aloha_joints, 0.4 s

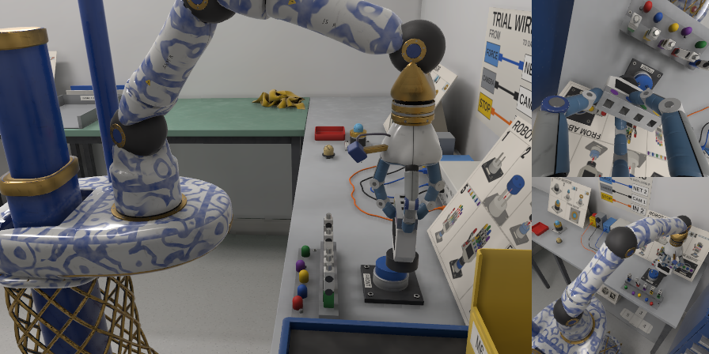R joints 34 35 14 77 -9 68 -101, 547 -233 980, 1 -1 -100, 15 99 -1, 38, tips 0 -36 145, 20 11 145, -19 11 145. Torso joints 500. Base. Camera 378 -903 1311, -7 93 -37, 100 6 -4
[0.599, 0.615, 0.244, 1.344, -0.157, 1.183, -1.766, 0.27, 0.000, -0.036, 0.145, 0.020, 0.011, 0.145, -0.019, 0.011, 0.145, 0.500, 0.000, 0.000, 0.000]

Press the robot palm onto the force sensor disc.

[0.553, 0.557, 0.280, 1.442, -0.157, 1.160, -1.767, 0.17, 0.000, -0.003, 0.130, -0.019, -0.011, 0.113, 0.019, -0.009, 0.114, 0.500, 0.000, 0.000, 0.000]
